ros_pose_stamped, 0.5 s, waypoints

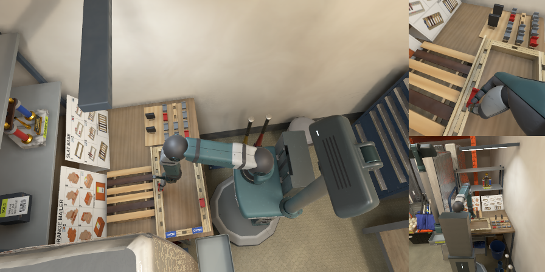R 541 -28 113, 43 55 -72, 1 -80 -60, 0, tips 15 38 124, 17 55 126, 7 44 68. Base. Camera 265 345 1640, 1 -41 -91, -100 5 -3
pose: {position: {x: 0.5412, y: -0.0280, z: 0.1129}, orientation: {x: -0.925, y: 0.064, z: -0.210, w: 0.311}}
gripper: {position: 0.0000}
thumb: {thumb_x: 0.0150, thumb_y: 0.0382, thumb_z: 0.1243}
index: {index_x: 0.0167, index_y: 0.0547, index_z: 0.1255}
middle: {middle_x: 0.0066, middle_y: 0.0442, middle_z: 0.0677}
base: {forward: 0.0000, left: 0.0000, turn_left: 0.000}

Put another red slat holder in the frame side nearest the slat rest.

pose: {position: {x: 0.5545, y: 0.0735, z: 0.1023}, orientation: {x: -0.919, y: 0.077, z: -0.177, w: 0.344}}
thumb: {thumb_x: 0.0153, thumb_y: 0.0416, thumb_z: 0.1234}
index: {index_x: 0.0173, index_y: 0.0505, index_z: 0.1242}
middle: {middle_x: 0.0066, middle_y: 0.0442, middle_z: 0.0678}
